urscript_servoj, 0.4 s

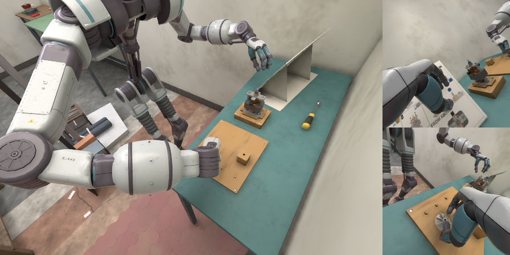R joints 87 54 -95 102 116 -56 -80, 550 -157 832, -3 8 -100, -36 93 8, 12, tips 24 35 133, 26 82 135, 9 54 93. L joints -13 38 30 126 94 -40 -48, 498 394 957, 53 -31 -79, -67 41 -61, 40, tips 21 -28 153, 30 -88 154, 6 -89 154. Torso joints 508. Base. Camera 802 -479 1524, -48 45 -76, 78 62 -12
servoj([1.5246, 0.9402, -1.6598, 1.7778, 2.0244, -0.9747, -1.3976]) # right
rq_move(228) # right
set_thumb([0.024, 0.035, 0.133]) # right
set_index([0.026, 0.082, 0.135]) # right
set_middle([0.009, 0.054, 0.093]) # right
servoj([-0.2325, 0.6586, 0.5193, 2.1908, 1.6353, -0.6933, -0.8330]) # left
rq_move(169) # left
set_thumb([0.021, -0.028, 0.153]) # left
set_index([0.030, -0.088, 0.154]) # left
set_middle([0.006, -0.089, 0.154]) # left
set_torso([0.508])
set_base([0.000, 0.000, 0.0000])

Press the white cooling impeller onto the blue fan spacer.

servoj([1.5105, 0.9294, -1.6588, 1.7605, 2.0240, -0.9739, -1.4058]) # right
set_thumb([0.024, 0.034, 0.133]) # right
set_middle([0.009, 0.055, 0.093]) # right
